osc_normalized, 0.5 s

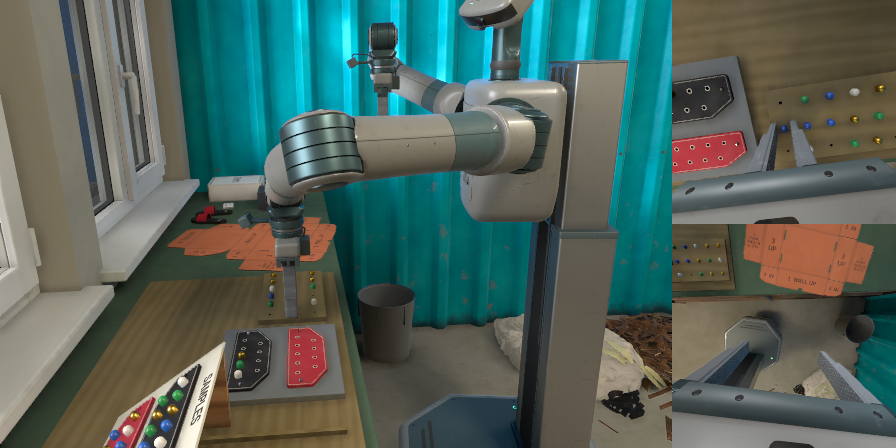R 324 -262 336, 0 0 -100, 0 -100 0, 128. L 510 228 36, 0 0 -100, 17 -98 0, 24. Base. Camera 300 1240 537, 10 -95 -29, -99 -10 -3

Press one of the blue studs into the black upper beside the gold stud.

[0.000, 0.000, 0.000, 0.000, 0.000, 0.000, -1.00, -0.001, 0.005, 0.025, 0.000, 0.000, 0.000, 1.00, 0.000, 0.000, 0.000]
